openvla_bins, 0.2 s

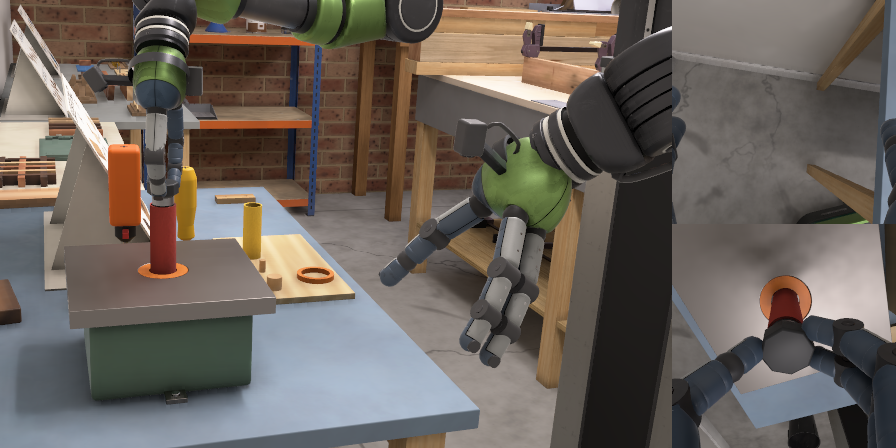R -201 -49 981, -5 96 28, -6 -29 96, 25, tips 0 -21 144, 12 20 146, -12 22 147. L 80 62 677, -60 80 -1, -38 -28 88, 126, tips 0 75 145, 12 -74 147, -12 -74 147. Base. Camera 466, 5 -96 -28

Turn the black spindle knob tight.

128 128 128 127 148 133 21 128 128 128 128 128 128 128 128 128 128 128 128 128 128 128 255 128 128 128 128 128 128 128 128 128 128 128 128
